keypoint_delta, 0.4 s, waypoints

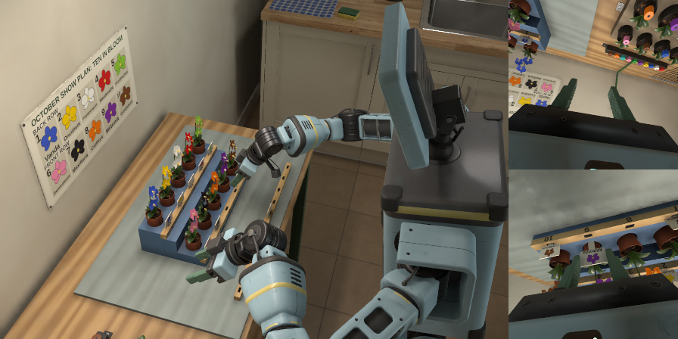R -33 1193 1298, -48 87 15, -29 0 -96, 46. L -111 991 773, -73 66 17, -22 0 -97, 59. Base. Camera 2124, 1 66 75, 100 -2 0

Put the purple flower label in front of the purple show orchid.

R498507507498501496501501505 L500500500
